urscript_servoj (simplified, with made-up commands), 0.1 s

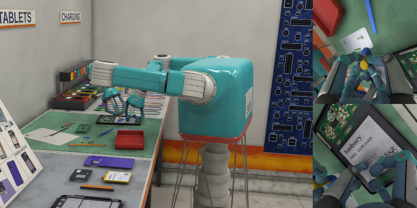R joints 92 20 -78 105 65 -83 -94, 409 53 820, 35 13 -93, -87 -31 -37, 5, tips 0 1 123, 19 0 91, 0 19 91, -19 0 91. L joints 94 38 -81 80 -59 102 88, 420 127 863, -51 7 -86, 78 45 -42, 11, tips 0 12 120, 12 0 122, 0 -12 122, -12 0 121. Torso joints 321. Base. Camera -283 1464 1303, 35 -90 -25, -93 -38 4
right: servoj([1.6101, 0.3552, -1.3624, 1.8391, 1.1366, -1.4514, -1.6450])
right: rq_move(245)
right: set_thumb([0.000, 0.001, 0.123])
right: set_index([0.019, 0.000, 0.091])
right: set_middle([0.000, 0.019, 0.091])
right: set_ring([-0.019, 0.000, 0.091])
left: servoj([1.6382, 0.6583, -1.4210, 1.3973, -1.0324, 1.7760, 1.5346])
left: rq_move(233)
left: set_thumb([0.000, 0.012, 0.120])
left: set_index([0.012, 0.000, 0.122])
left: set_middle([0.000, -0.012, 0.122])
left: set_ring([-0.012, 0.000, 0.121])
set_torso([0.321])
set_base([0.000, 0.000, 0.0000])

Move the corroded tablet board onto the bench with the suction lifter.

right: servoj([1.5905, 0.3481, -1.3835, 1.8231, 1.1322, -1.4387, -1.6525])
right: rq_move(237)
right: set_thumb([0.000, -0.003, 0.125])
right: set_index([0.019, 0.000, 0.092])
right: set_middle([0.000, 0.020, 0.091])
right: set_ring([-0.019, 0.000, 0.092])
left: servoj([1.6598, 0.6046, -1.4164, 1.3309, -1.1002, 1.7921, 1.3881])
left: rq_move(255)
left: set_thumb([0.000, -0.016, 0.098])
left: set_index([-0.030, 0.000, 0.074])
left: set_middle([0.000, 0.028, 0.076])
left: set_ring([0.027, -0.001, 0.083])
